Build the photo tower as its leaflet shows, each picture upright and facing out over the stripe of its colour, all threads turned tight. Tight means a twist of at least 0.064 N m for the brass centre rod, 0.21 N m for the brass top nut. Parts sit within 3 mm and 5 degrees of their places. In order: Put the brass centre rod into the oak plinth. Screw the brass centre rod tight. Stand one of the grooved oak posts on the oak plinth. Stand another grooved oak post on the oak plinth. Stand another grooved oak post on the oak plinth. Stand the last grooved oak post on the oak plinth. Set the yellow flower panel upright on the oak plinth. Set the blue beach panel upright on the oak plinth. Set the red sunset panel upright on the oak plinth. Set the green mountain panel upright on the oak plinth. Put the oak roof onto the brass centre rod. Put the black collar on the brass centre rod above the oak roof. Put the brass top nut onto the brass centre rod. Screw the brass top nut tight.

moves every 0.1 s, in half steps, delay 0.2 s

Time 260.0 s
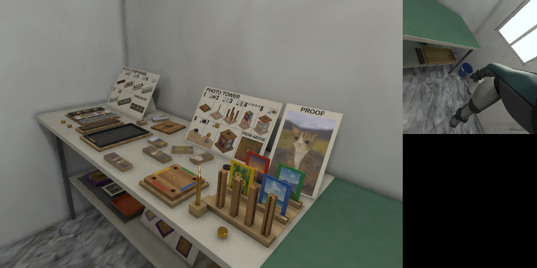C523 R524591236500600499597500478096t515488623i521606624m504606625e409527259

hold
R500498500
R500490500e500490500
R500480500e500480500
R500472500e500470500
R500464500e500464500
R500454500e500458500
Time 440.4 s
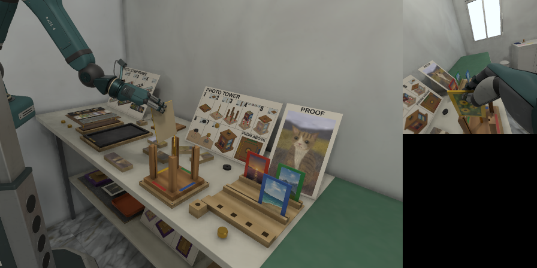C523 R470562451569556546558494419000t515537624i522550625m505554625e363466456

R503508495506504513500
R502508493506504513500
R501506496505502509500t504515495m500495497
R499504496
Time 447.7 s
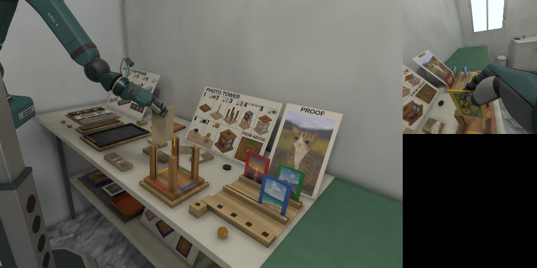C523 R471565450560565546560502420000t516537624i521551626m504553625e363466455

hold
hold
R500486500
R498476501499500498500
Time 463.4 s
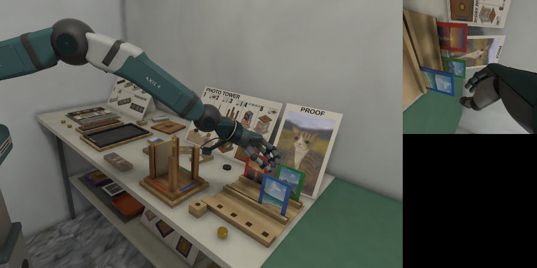C523 R558592407563562454561497579023t515528624i521566625m504566625e431516398

R513544506
R506536505
R503520501
R500508500
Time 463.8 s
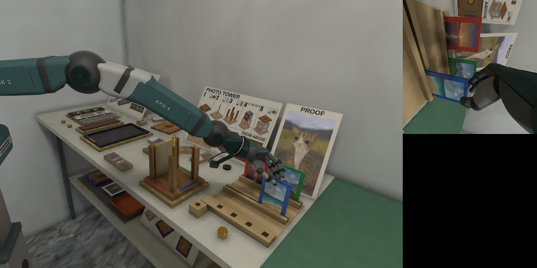C523 R561603409563563454561496579023t515528624i521566625m504566625e434528398

hold
Rt500505500i500496500m500495500
hold
Rt500505500i500496500
Rt500504500i500496500m500495500
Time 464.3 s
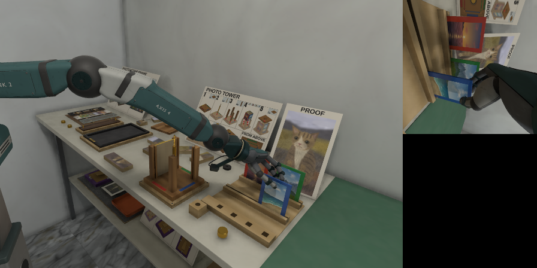C523 R561604409563563454561496579019t515530624i521564625m504564625e434529398

Rt500504500i500496500m500495500
Rt500504500i500496500m500495500
Rt500504500i500496500m500495500
Rt500504500i500496500m500495500
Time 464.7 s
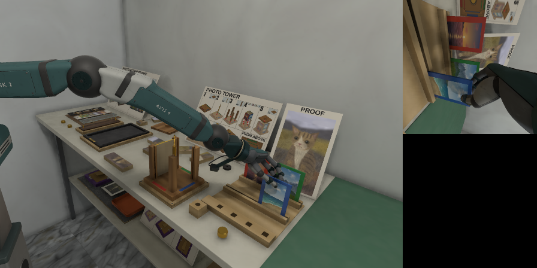C523 R561604409563563454561496579008t516535624i521559625m504558625e434529398

Rt500504500i500496500m500495500
Rt500499500i500495500m501500500
Ri500495500
Rt500507498i500498499m501497499
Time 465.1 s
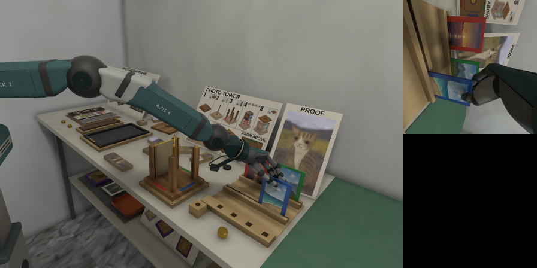C523 R561603409563563454561496579002t515538625i521555625m503554626e434529398

Rt501515495i499495497m500494497
Rt502520493i499493496m500493497
Rt502517494i499492496
hold
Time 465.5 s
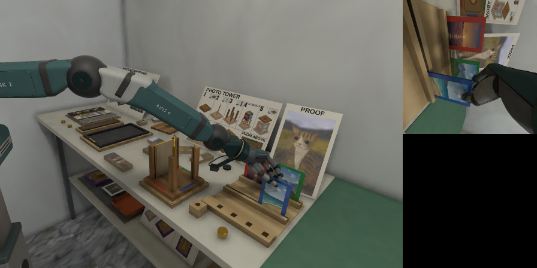C523 R561604409563563454561496579000t515539624i521553625m504553626e434529398

hold
R501480502
R500462506
R492448521500498500500
R484444536502496499500
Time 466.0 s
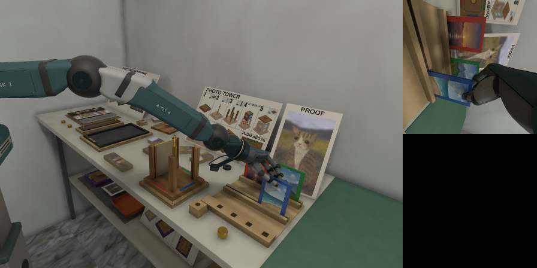C523 R562601409563562454561496579000t515539624i520553625m504554626e434527398

R478436555502492499500
R472436570502490499500
R468434577502490499500
R468436577502490499500
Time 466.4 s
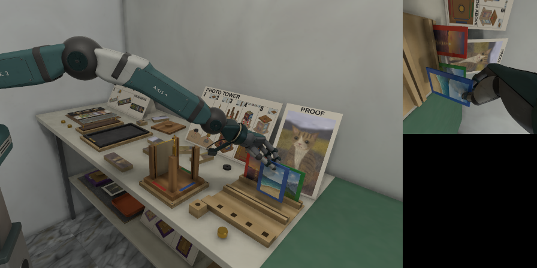C523 R558589418566562458557495582000t516540624i520554625m504553626e430514402

R467434575502490499500
R468436577502490499500
R468436577502490499500t501515495m500493497
R469438575503490501500
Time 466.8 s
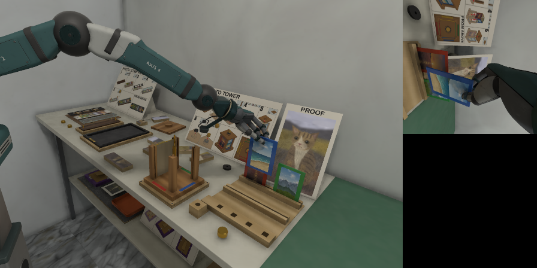C523 R551575434569562464551494586000t516540624i520554625m504553626e424502408

R472440572502490499500
R474448563502492499500
R481460546500494500500
R487472531500496500500
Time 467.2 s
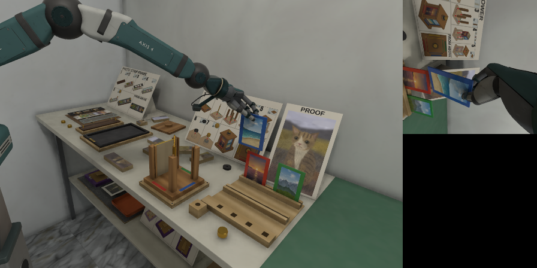C523 R544561451572563470544492589000t516540625i520554625m503552626e419495412

R495488516
R498496507
R499500503500500500500
Rt500515494
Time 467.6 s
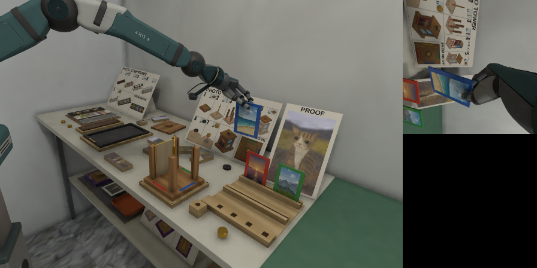C523 R543558455573563472542492590000t516540625i520554625m503552626e417494413

hold
hold
B499500501
B495500503
B490500507
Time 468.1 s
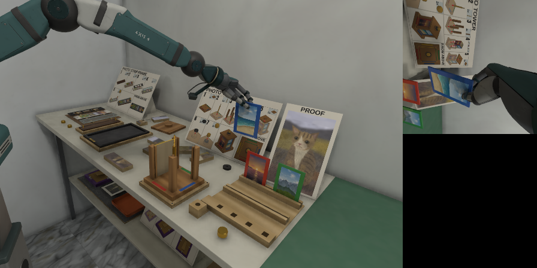C523 R542558455573563472542492590000t515540624i520554625m503552626e417494413

B484500511
B479500515
B473500519
B468499523
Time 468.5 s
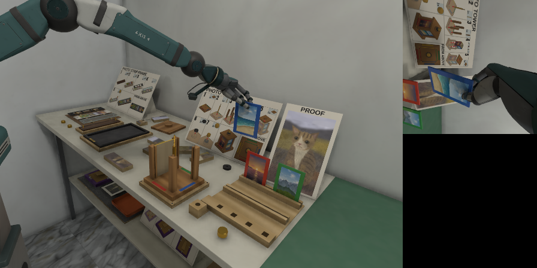C523 R542558455573563474539492592000t515540624i520554625m503552626e418494409

R500498500 B463499526
B459499528
B454499531
R500500500 B449498535
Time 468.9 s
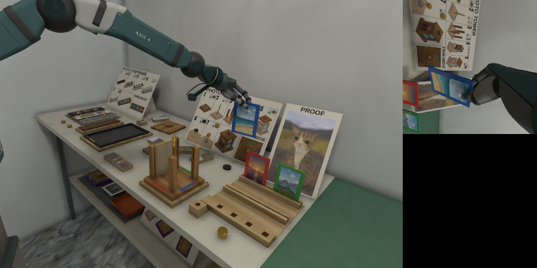C523 R541558455575563479533492594000t515540624i520554625m503552626e421494400

B445498538
B442498540
Rt499515494m501493496 B438498542
B435497545
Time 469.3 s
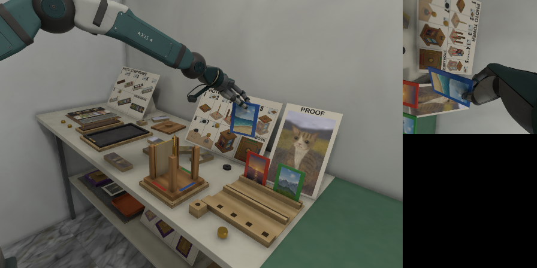C523 R540558454577563487523492597000t515540624i520554625m503552626e426494386

R500500500 B432497547
B430497548
R499500503500500500500 B427497549
R500500500 B426496552
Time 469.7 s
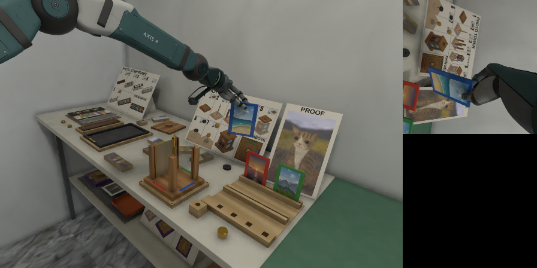C523 R538558452578563499508492599000t515539624i520554625m504552625e435494370

B425496552
B424496552
B423496551
B423496552
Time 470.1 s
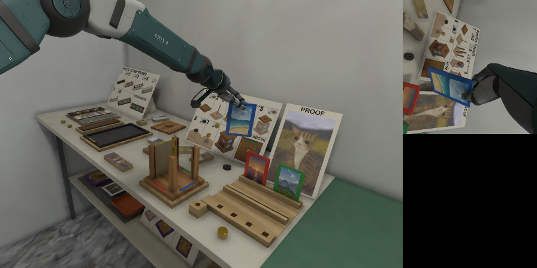C523 R537558451577563511493492599000t515539624i520554625m504552625e448494353

B423496552
B424496552
B425496551
B427496549
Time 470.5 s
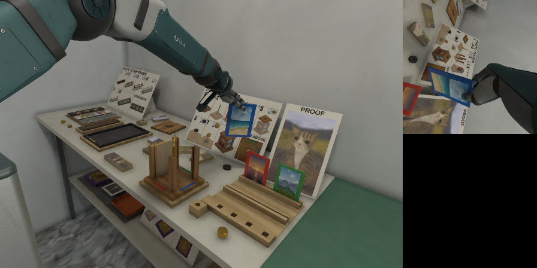C523 R536558449575563521479492597000t515539624i520554625m504552625e463494338

B429496548
B431497546
B433497544
B436497544
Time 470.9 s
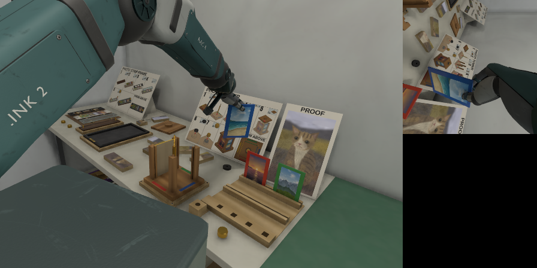C523 R535558446570563533464492593000t515539624i520554625m504552625e479494326

B440497542
B444497538
B447498535
R500500500 B451498531
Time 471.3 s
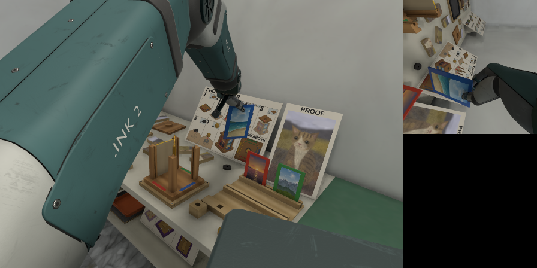C523 R535558445566563542452492587000t515539624i520554625m504552625e494494319

B456498529
R498500501 B461498526
B466499521
R500500500 B471499517
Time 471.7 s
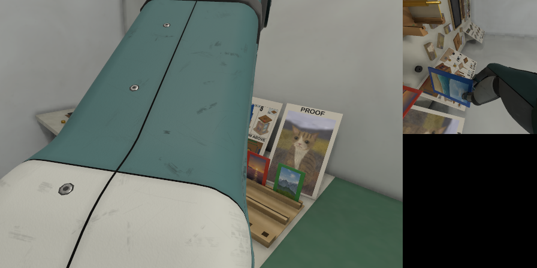C523 R534558443561563548444492582000t515539624i520554625m504552625e506494314

R502500499 B476499514
R500500500 B481499511
Rt498515495 B486499507
B492499504
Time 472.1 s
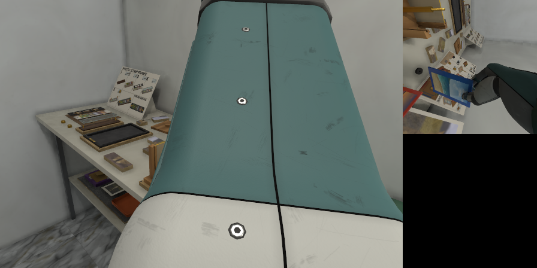C523 R535558442559563551440492580000t515539624i520554625m504552625e513494312

hold
hold
hold
hold
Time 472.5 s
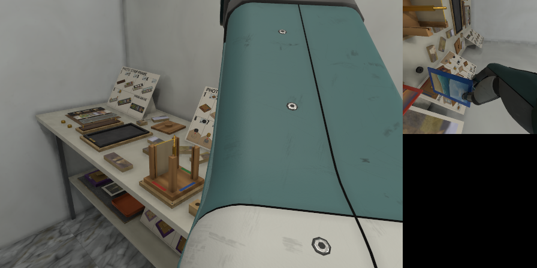C523 R537558442559563551440492580000t515539625i520554625m504552625e515494312

hold
hold
hold
hold
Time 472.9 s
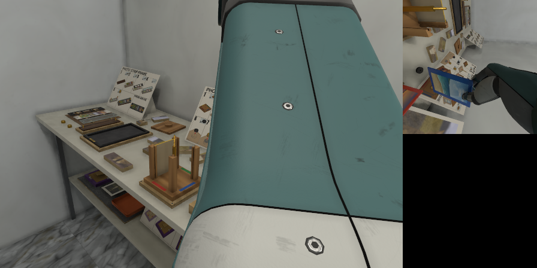C523 R536558442559563551440492579000t515539625i520554625m504552625e515494312

hold
R482500495499496498500 B500500500
R461502489499492496500
R438502482500488494500
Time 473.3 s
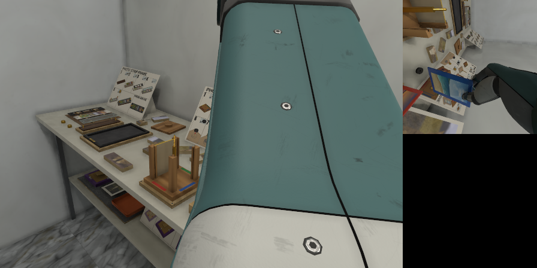C523 R536558442559563551439492579000t515539625i520554625m504552625e514493311

R424504478499486492500
R411506476499482492500
R404508474499480490500
R399506473499480490500
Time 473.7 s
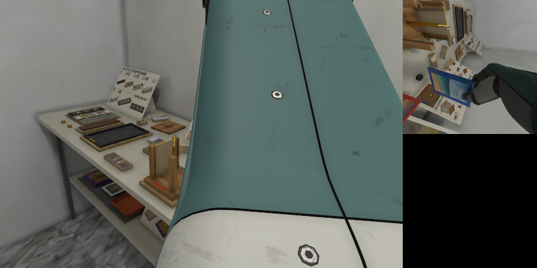C523 R519559438556559558431496572000t515539625i520554625m504552625e509488308

R399506473499480492500
R409504477499482492500
R422506479499484492500
R445510486501488496500
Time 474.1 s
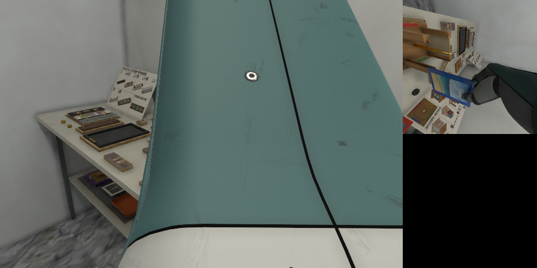C523 R499560432552556565421501561000t515539625i520554625m504552625e502485305

R466516492499494498500
R484514497
R493504498500498500500
hold
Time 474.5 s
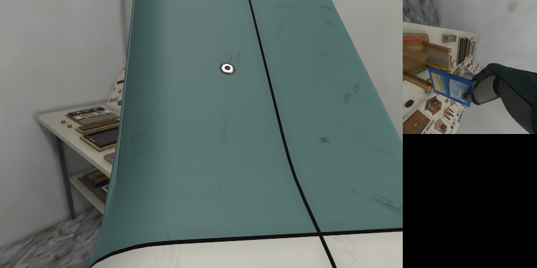C523 R491562430549554568418503557000t515539625i520554625m504552625e499484305

hold
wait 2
R503502501
R503506501499502503500
R503510503
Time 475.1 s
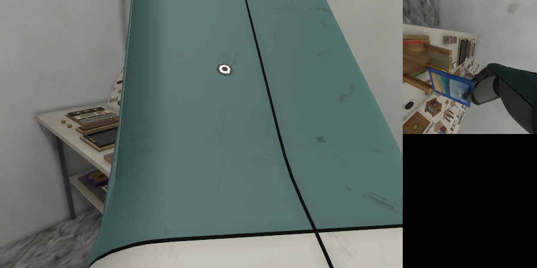C523 R491562430549554568418503557000t515539625i520554625m504552625e499484305

R501508502501502502500
R499506498
R496502493500500500500
R493500492
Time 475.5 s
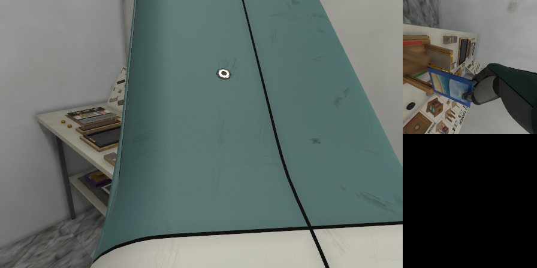C523 R491564431549555568418502558000t515539625i520554625m504552625e499485306

R492500496500498500500
R492500502
R493500504
R493500504
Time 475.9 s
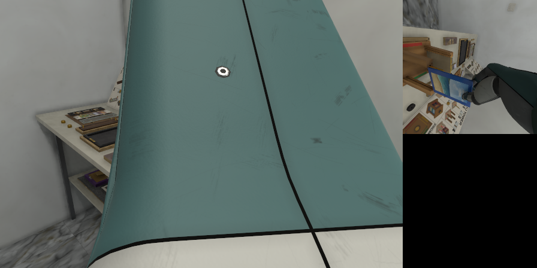C523 R490564430548555568418502557000t515539625i520554625m504552625e498485305

R494500500
R492500494500498500500
R493498492
R497498499495502504500
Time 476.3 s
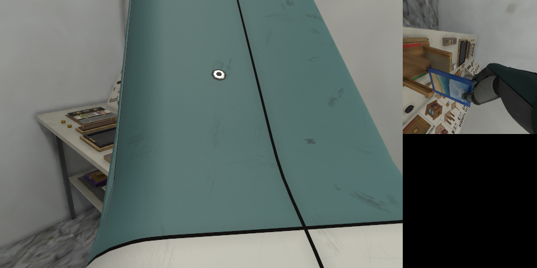C523 R489564430548555568418502556000t515539625i520554625m504552625e498485305

R504500505491504505500
R507500510489506506500
R509500510489506506500
R506500506
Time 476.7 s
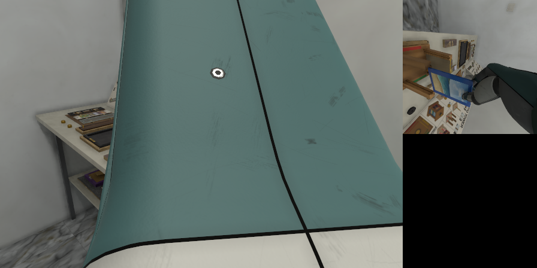C523 R489565430548560564419503558000t515539625i520554625m504552625e498486306

R504502505
R504502507
R506500506
R506498500
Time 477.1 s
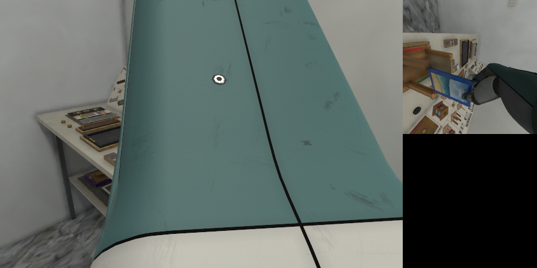C523 R490565432548563562420503559000t515539625i520554625m504552625e498487307

R507500496
R506500494500502500500
hold
R501504502500500500500
